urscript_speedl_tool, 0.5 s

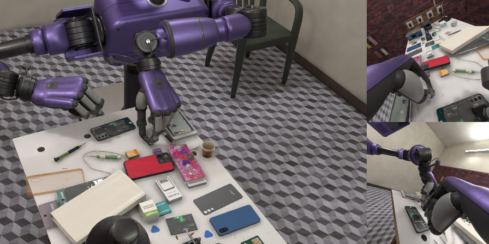R -232 1033 1272, 60 79 13, 80 -59 -10, 0, tips 37 77 141, 30 84 218, 11 76 130, -18 70 116, -39 68 105. L -48 1094 1235, -16 98 -11, -62 -1 78, 11, tips 26 -60 217, 27 -116 219, 11 -78 114, -18 -73 102, -38 -72 92. Camera 1126, 5 64 77, 100 -8 0

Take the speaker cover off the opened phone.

speedl(in_tool([0.000, 0.000, 0.000, 0.00, 0.00, 0.00]), a=5) # right
rq_move(255) # right
set_thumb([0.000, 0.000, 0.000]) # right
set_index([0.000, 0.000, 0.000]) # right
set_middle([0.000, 0.000, 0.000]) # right
set_ring([0.000, 0.000, 0.000]) # right
set_little([0.000, 0.000, 0.000]) # right
speedl(in_tool([-0.001, 0.000, 0.005, 0.00, 0.00, 0.00]), a=5) # left
rq_move(244) # left
set_thumb([0.001, 0.004, 0.000]) # left
set_index([0.001, -0.003, 0.000]) # left
set_middle([0.000, 0.002, 0.007]) # left
set_ring([0.000, 0.002, 0.007]) # left
set_little([0.001, 0.002, 0.006]) # left
